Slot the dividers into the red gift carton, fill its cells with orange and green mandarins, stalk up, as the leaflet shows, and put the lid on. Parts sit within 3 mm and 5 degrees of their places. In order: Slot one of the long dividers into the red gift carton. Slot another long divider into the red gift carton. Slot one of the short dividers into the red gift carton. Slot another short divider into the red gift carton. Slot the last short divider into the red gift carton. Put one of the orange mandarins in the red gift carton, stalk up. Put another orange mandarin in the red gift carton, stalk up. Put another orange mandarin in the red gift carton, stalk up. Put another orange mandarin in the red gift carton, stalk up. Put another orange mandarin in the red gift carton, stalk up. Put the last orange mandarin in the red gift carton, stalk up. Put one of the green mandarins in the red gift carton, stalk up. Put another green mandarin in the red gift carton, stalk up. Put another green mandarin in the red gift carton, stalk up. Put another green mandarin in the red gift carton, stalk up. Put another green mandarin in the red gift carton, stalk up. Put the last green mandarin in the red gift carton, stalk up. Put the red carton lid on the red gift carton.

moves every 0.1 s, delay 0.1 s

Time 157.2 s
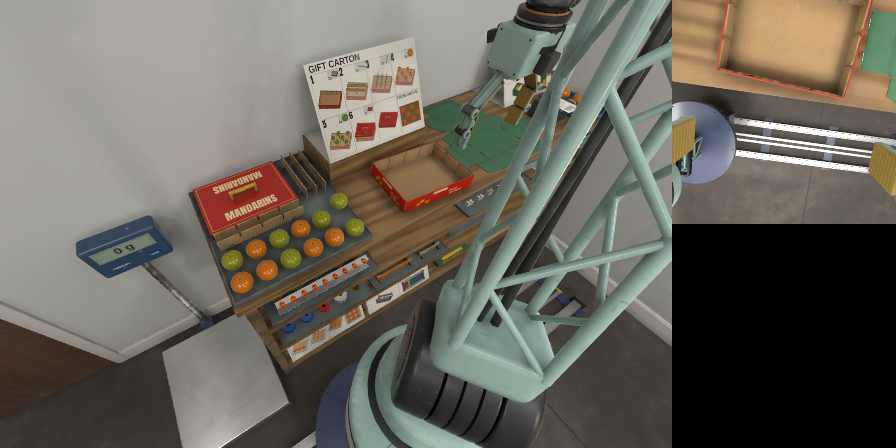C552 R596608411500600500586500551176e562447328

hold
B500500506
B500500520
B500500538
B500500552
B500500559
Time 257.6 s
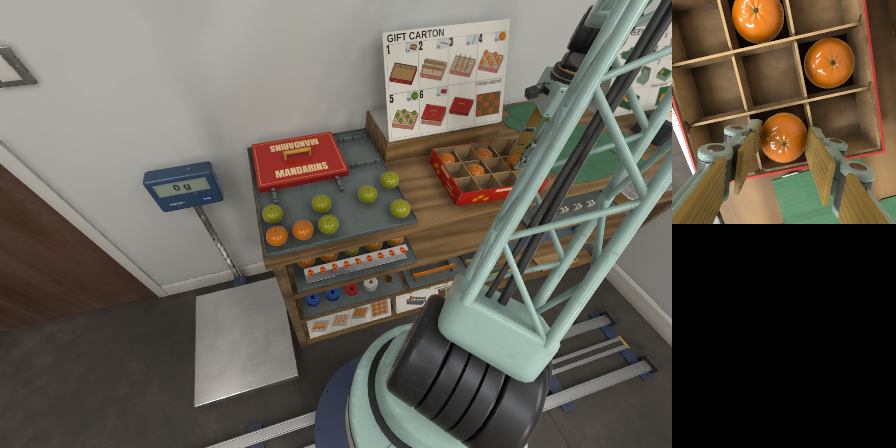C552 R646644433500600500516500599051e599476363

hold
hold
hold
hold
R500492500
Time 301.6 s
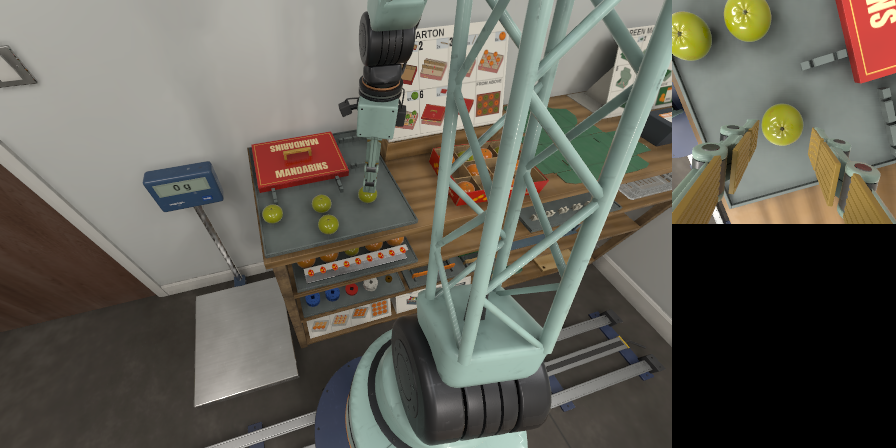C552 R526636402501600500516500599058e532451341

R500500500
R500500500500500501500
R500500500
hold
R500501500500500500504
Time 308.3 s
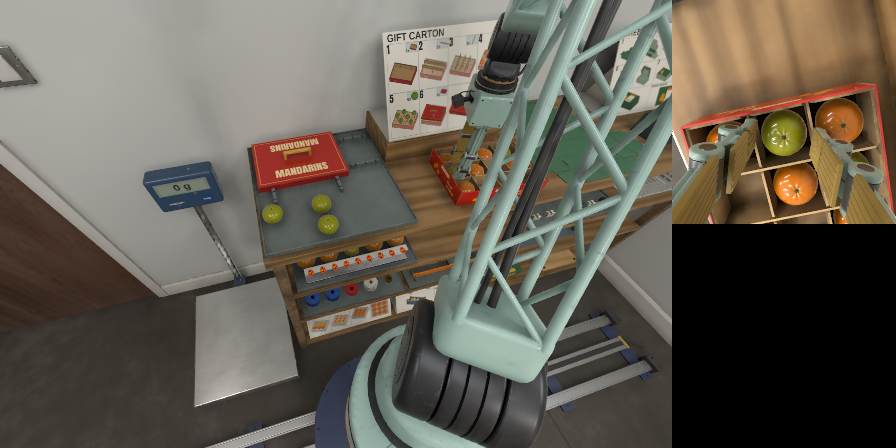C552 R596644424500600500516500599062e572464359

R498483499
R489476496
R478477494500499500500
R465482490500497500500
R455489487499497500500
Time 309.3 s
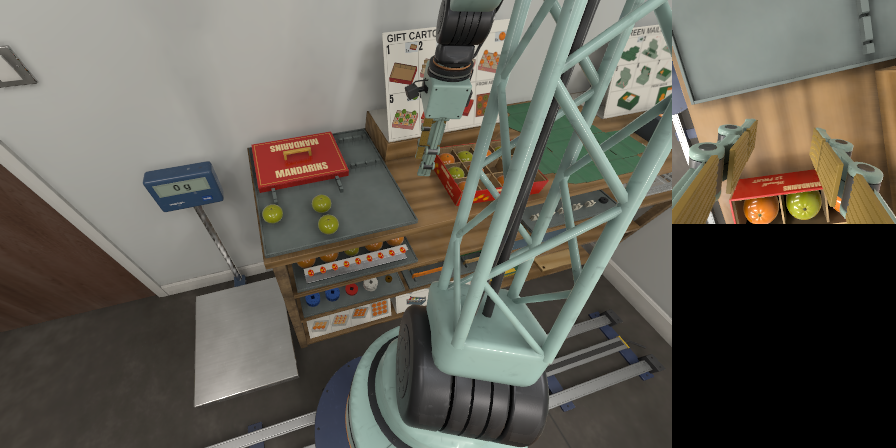C552 R561632414502600501508499600062e551453344

R448500483499495503500
R447500484499496502500
R448500484499496502500
R448500484499495503500
R448501483499496503500
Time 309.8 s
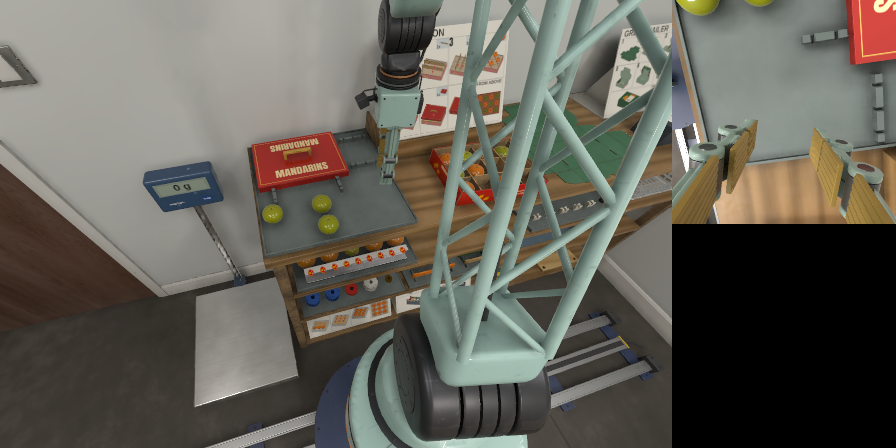C552 R533632405503600501500499600062e537450339

R447501484499496503500
R447501484499495503500
R449502484499496503500
R451504485499497503500
R459506487499498503500
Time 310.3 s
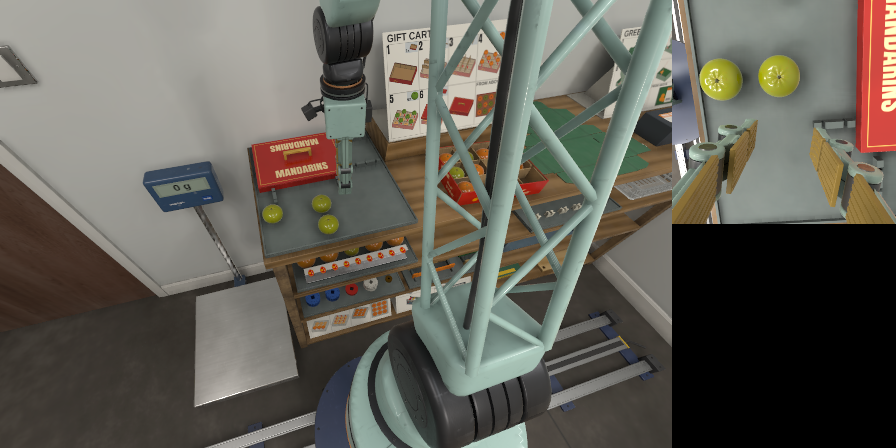C552 R505632397503600501492499600062e523449334

R468508490
R480509494
R490509497499499503500
R497505499
R499502500
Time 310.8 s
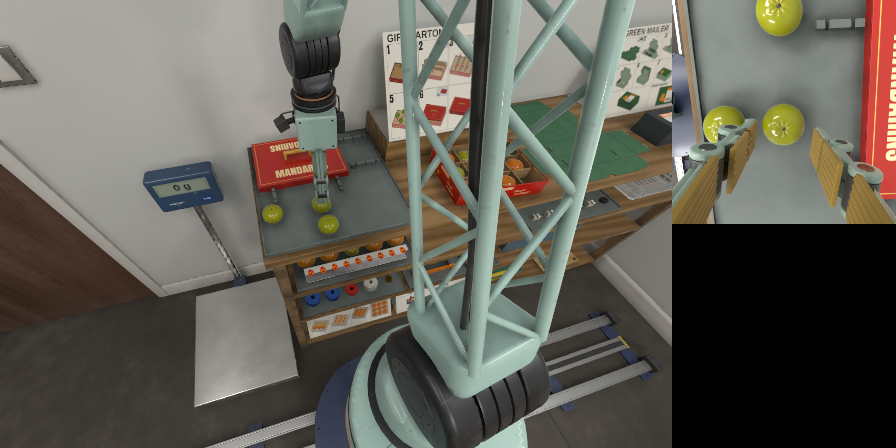C552 R492636393502600501490499600062e514451335

hold
hold
R500506500
R499514499
R499520499
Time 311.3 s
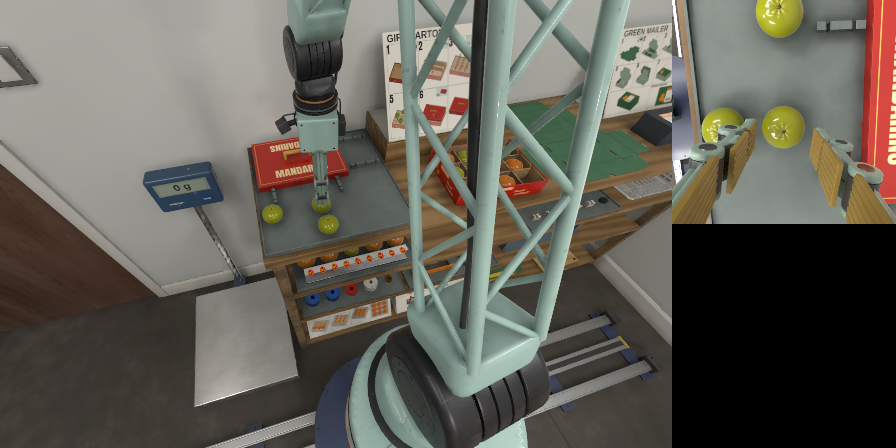C552 R492638393500600500490500600062e515451337

R500520499
R500516500
R500511500
hold
R500501500
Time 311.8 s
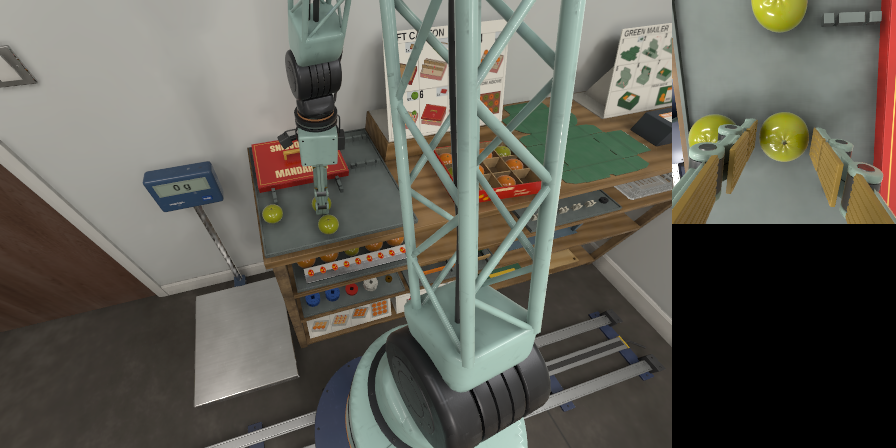C552 R492647392500600500490500600062e511456345

hold
hold
R500500500500500500487
hold
hold
hold
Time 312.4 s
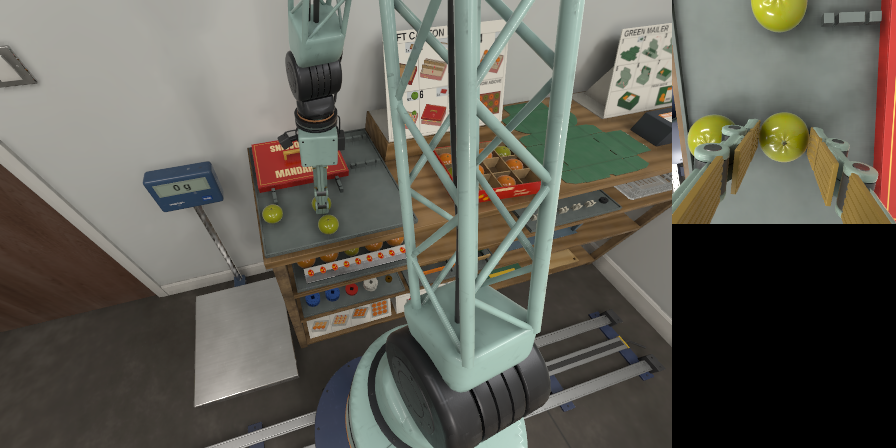C552 R492647393500600500490500600054e511456345

hold
hold
R500491500500500500495
R501482500
R505471501
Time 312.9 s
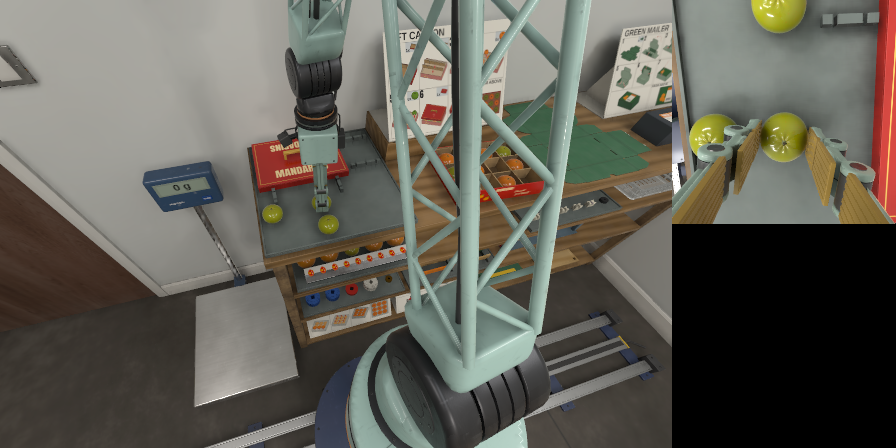C552 R492644392500600500490500600051e512455344

R511467503
R524471506
R537480511
R548489514
R552495515
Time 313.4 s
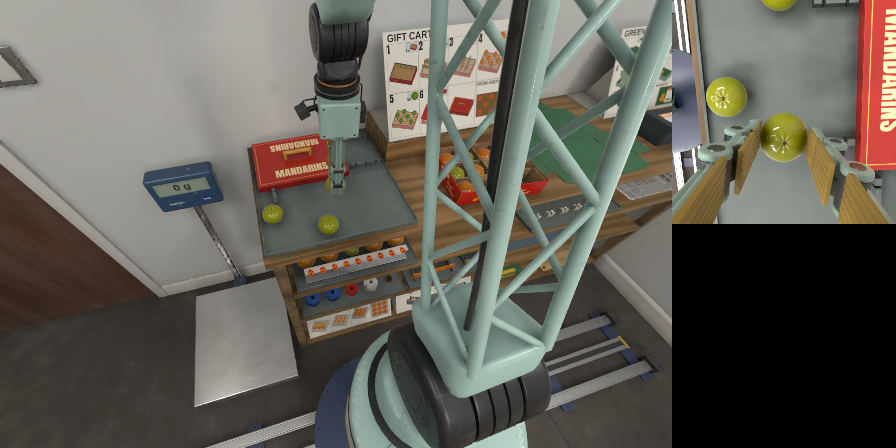C552 R504630396498600500490500599051e522448332

R554499515
R554501515
R554501515
R554501515
R554500515
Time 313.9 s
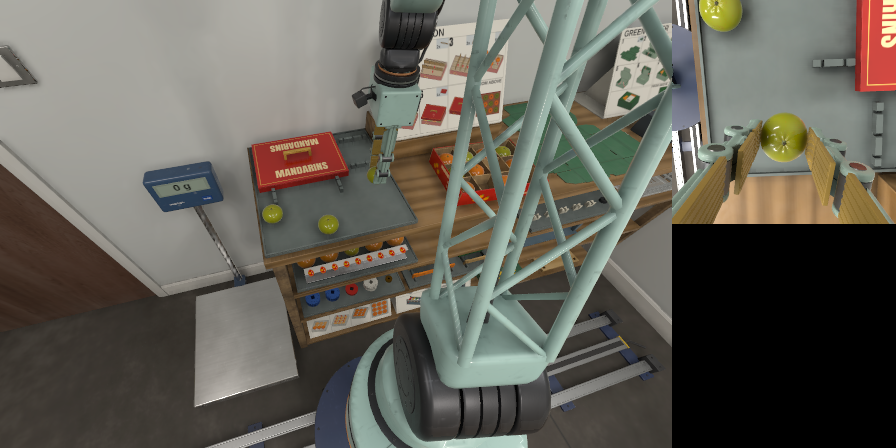C552 R534630404497600500490500600051e537448335

R554500515
R554501515500500497500
R554501515
R554501515
R554501515
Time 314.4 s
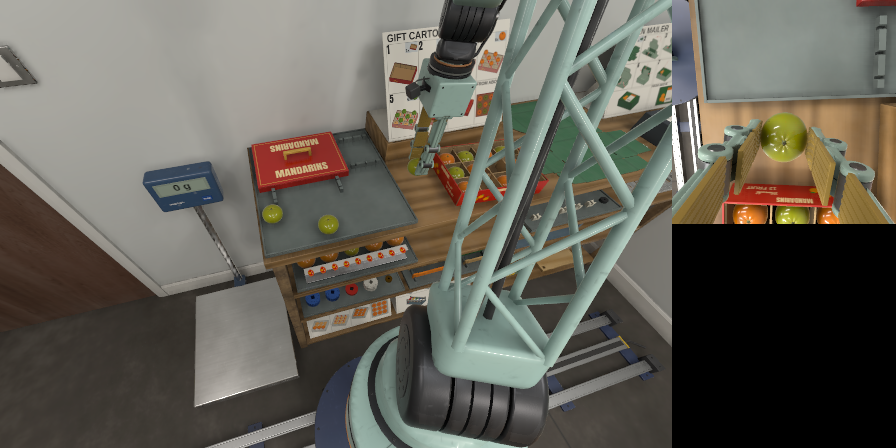C552 R563629412497600500490500600051e551451341

R554501516
R554500515
R555501515
R555501515
R554501515
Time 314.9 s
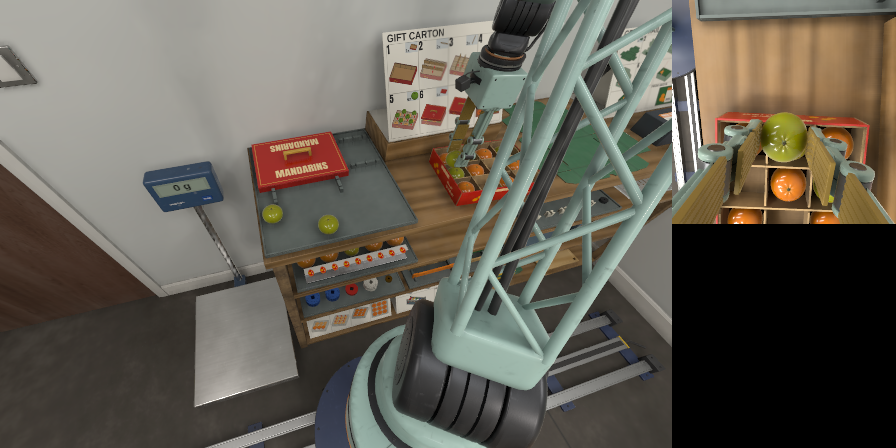C552 R592629420498600500490500600051e566456347

R553501515
R552502515
R551504514
R543505512
R534506510
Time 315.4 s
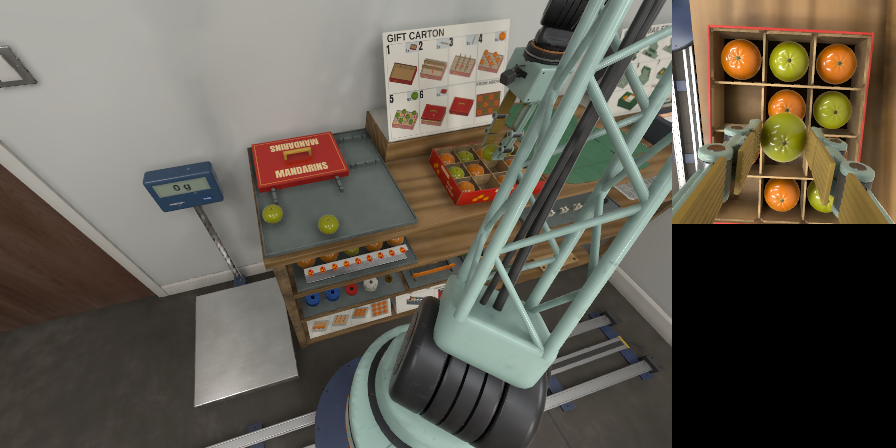C552 R620630428498600499490500600051e581463353

R522507506
R512508504
R505505502
hold
hold
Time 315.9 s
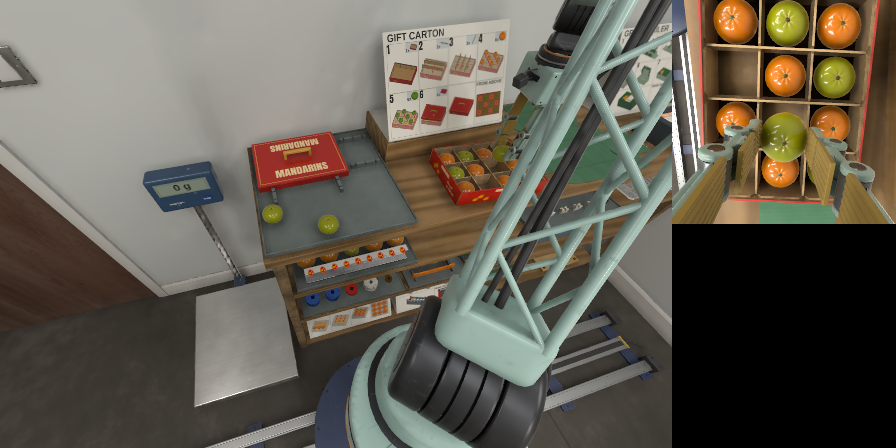C552 R629633431500600500490500600051e587467357

hold
R499508499
R499515499
R500520499
R500519499
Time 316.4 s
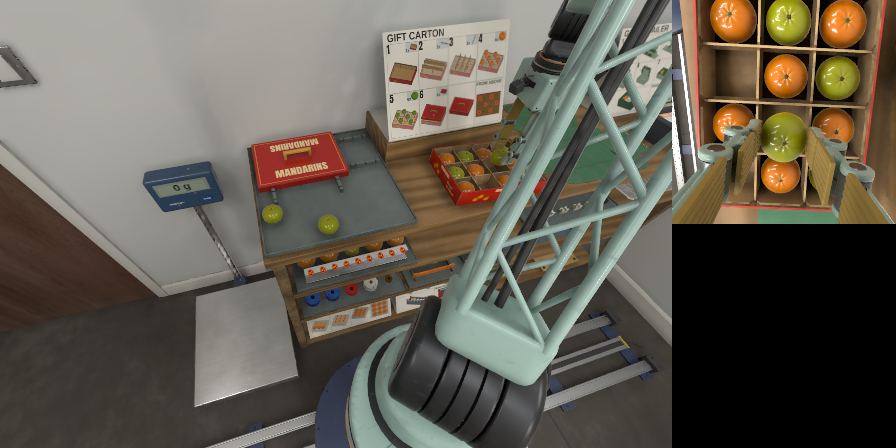C552 R629637430500600500490500600051e588468358

R500516500
R500511500
hold
hold
R500499500
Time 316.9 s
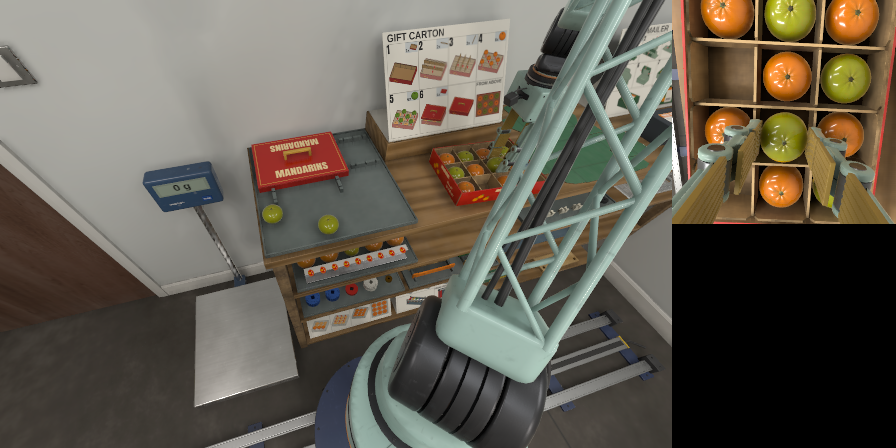C552 R629644430500600500490500600051e590471362

hold
R500501500500500500511
hold
hold
hold
hold
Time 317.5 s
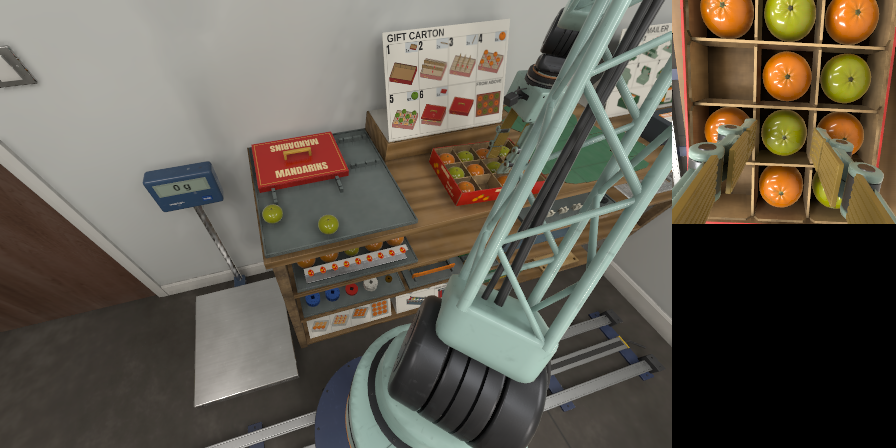C552 R629644430500600500490500600062e590471362

hold
R500491500
R499483499
R490477496
R479478492
R466482485
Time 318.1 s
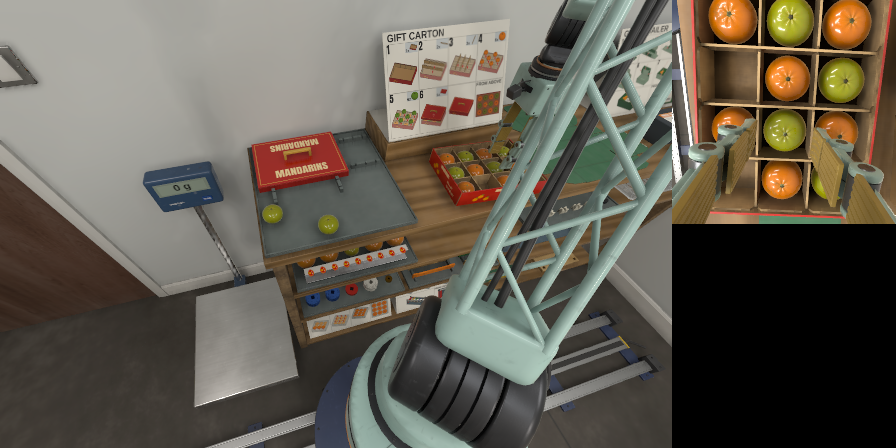C552 R627638429500600500490499600062e587468358

R457489481
R452495480
R451498479
R451500479
R451500478
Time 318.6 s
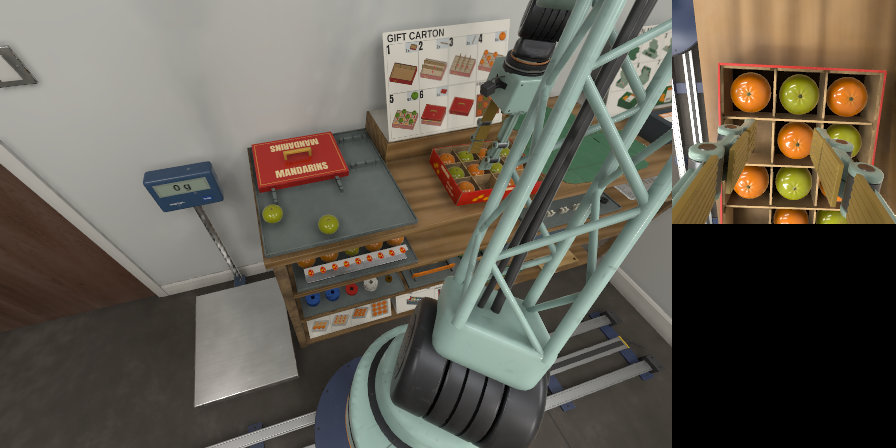C552 R604632420501600501490499600062e572458348

R451500478
R450500478
R450500479
R450500479
R451501479
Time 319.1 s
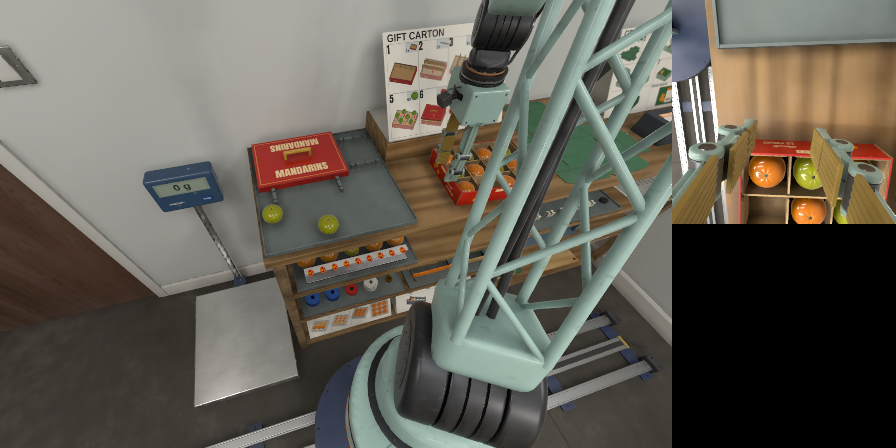C552 R577632408502600501490499600062e558451340

R450501478
R450500478
R450500478
R451500479
R450501479
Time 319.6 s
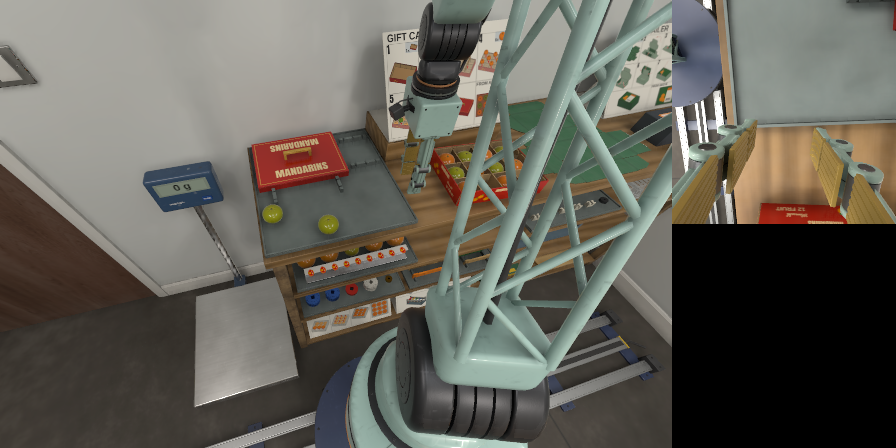C552 R550632396502600501490499600062e544447333

R450501478
R450500478
R450500479
R450501479
R451502479
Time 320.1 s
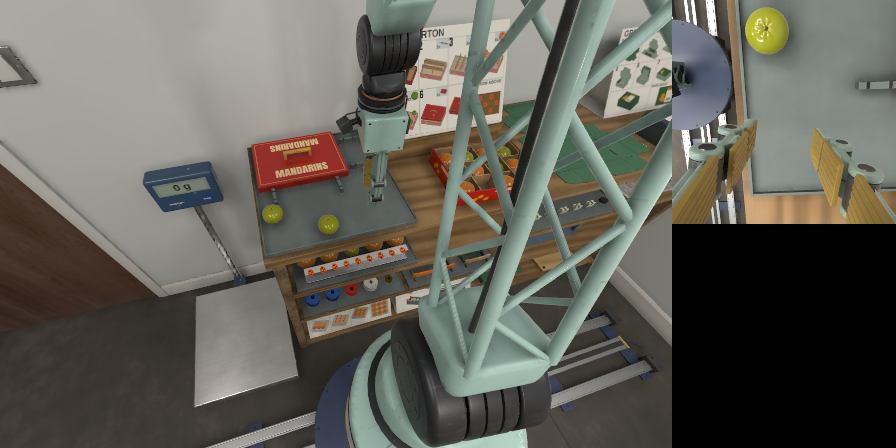C552 R522632385503600501490499600062e531445326

R454504480
R461506483
R470508487
R481509492
R490508496
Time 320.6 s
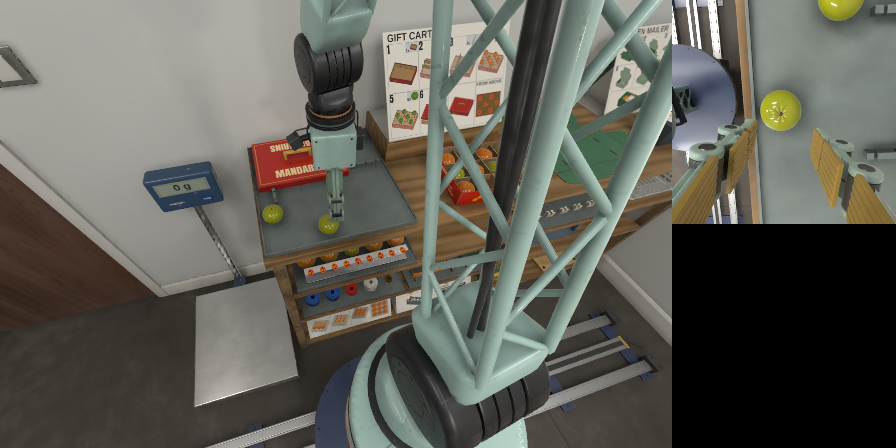C552 R500634375503600502490499600062e520445323

R496505498
hold
hold
hold
R499507500
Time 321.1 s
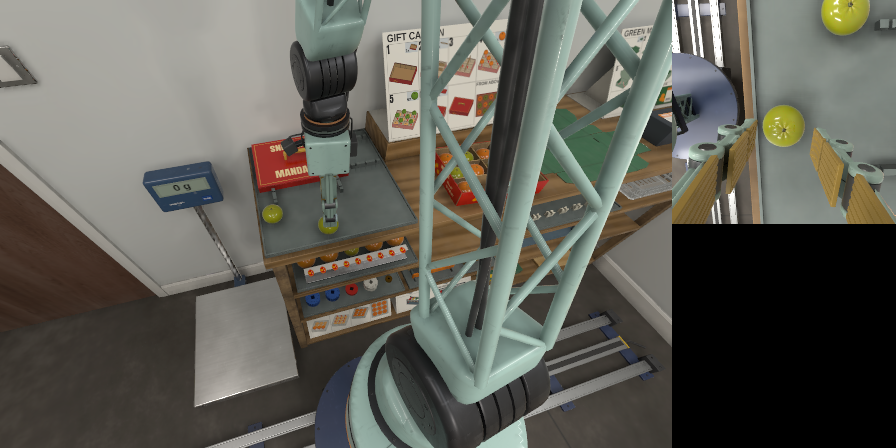C552 R497636374500600500490500600062e518446325

R499514500
R499519500
R500520499
R499516500
R500511500
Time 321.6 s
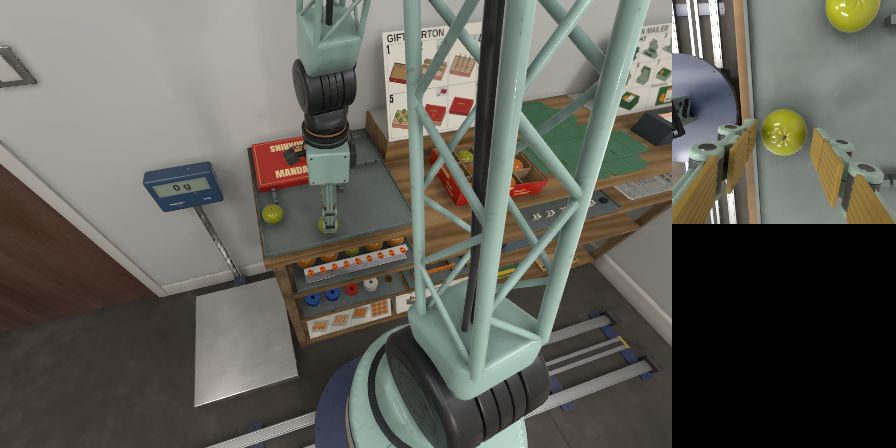C552 R497644374500600500490500600062e515450334

R500505499
hold
hold
hold
R500500500500500500487
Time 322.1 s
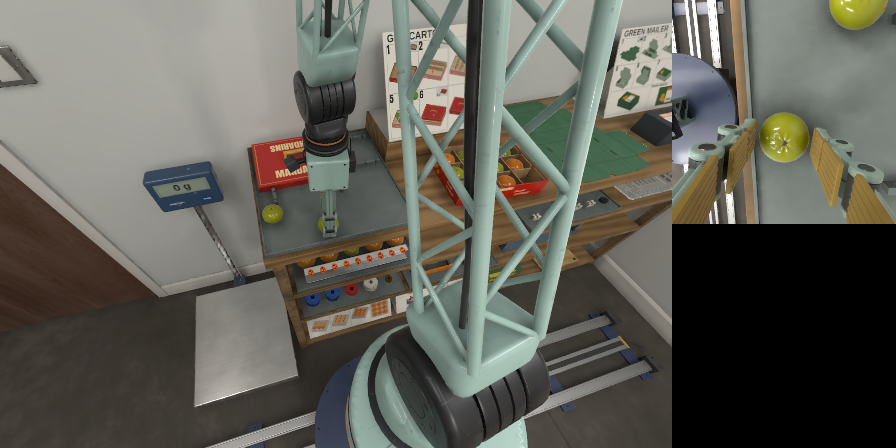C552 R497647374500600500490500600062e513451337

hold
hold
hold
hold
hold
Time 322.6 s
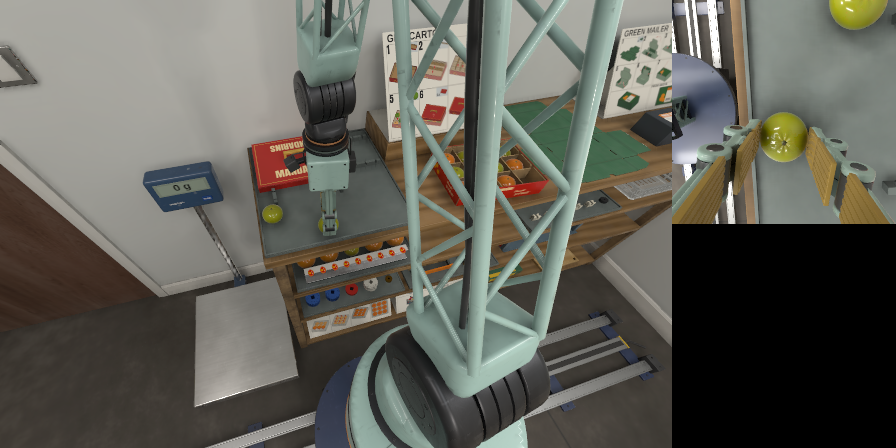C552 R497647374500600500490500600052e513451337

R500492501500500500496
R501483501
R504472501500501500500
R509468502500502500500
R522471506499504500500
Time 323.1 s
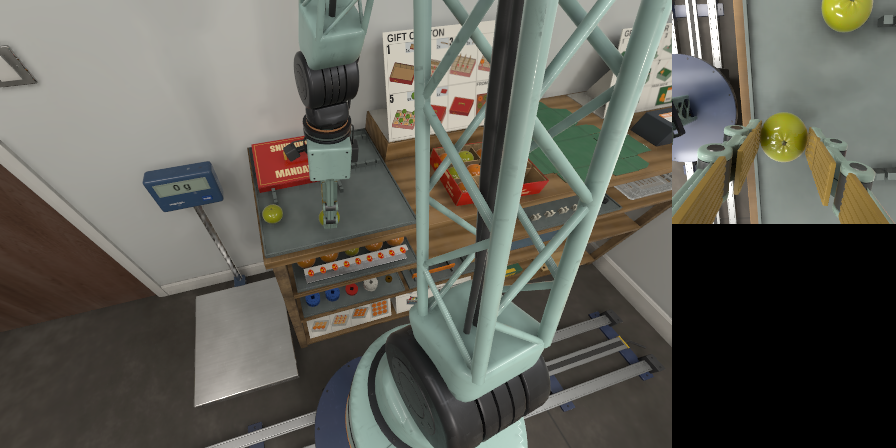C552 R498638374500600501491499600052e517448329

R534479512500507500500
R545488516499511499500
R550494515500514498500
R552499517500515497500
R552500516500516496500
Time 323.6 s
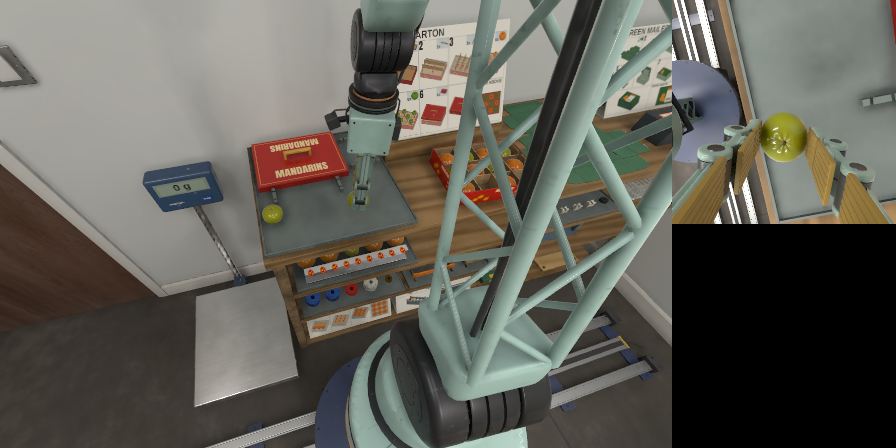C552 R519629381496600499510501600051e531444321

R552501517501516496500
R552501516500516496500
R552501515500516496500
R552501516500516496500
R552500516500516496500
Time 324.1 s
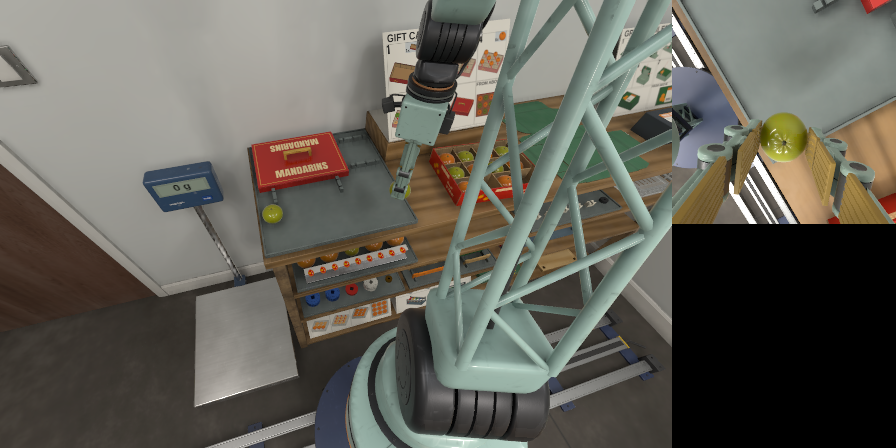C552 R547629390496600499539502592051e544445326

R552500517500516496500
R552501516500516496500
R552501516500516496500
R552501516500516497500
R552501516500516497500
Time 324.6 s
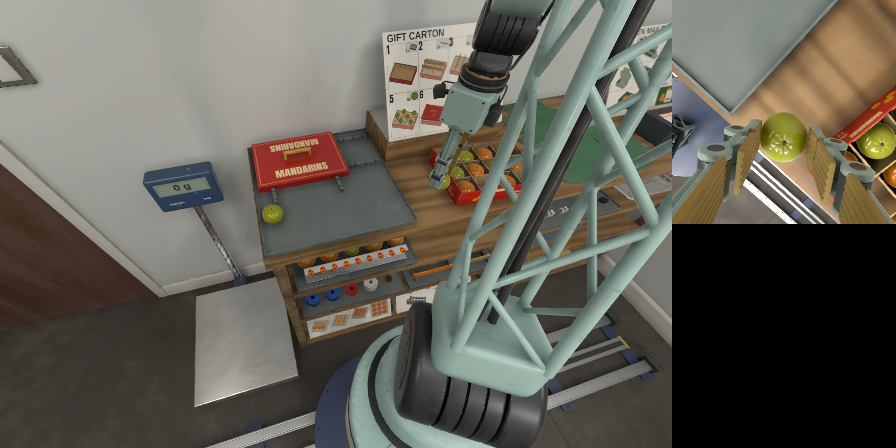C552 R575629399497600500565502576051e556448333

R553501516500516497500
R552502516500515497500
R550502516500513497500
R548503515501511497500
R541505513501507497500
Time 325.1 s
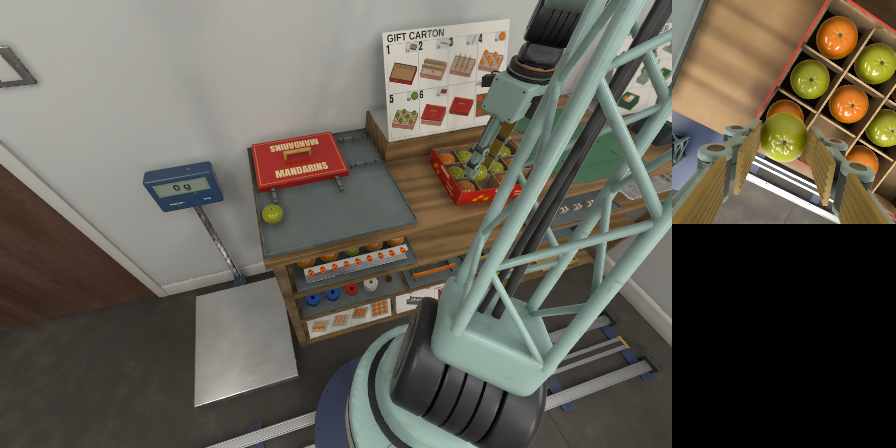C552 R603630407498600499583502556051e571453340

R532507510501504497500
R521507506
R511507503
R504504502
R501502501500500499500
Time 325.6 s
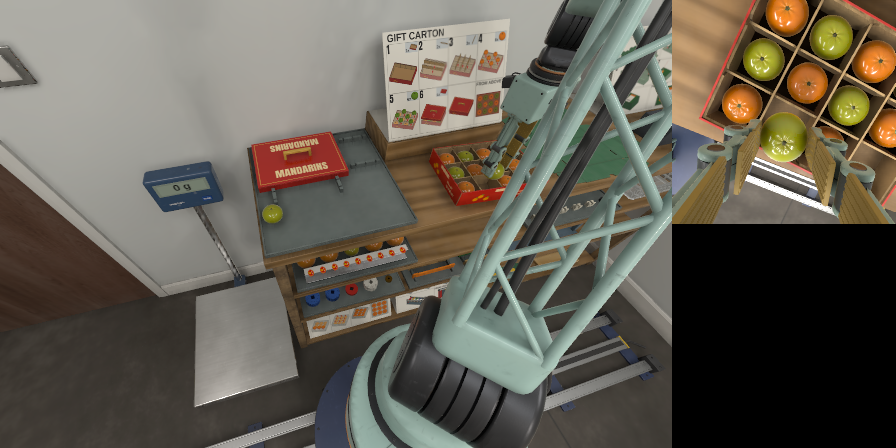C552 R615633411500600500586500551051e579457344

hold
hold
R500507499
R500515499
R500520499
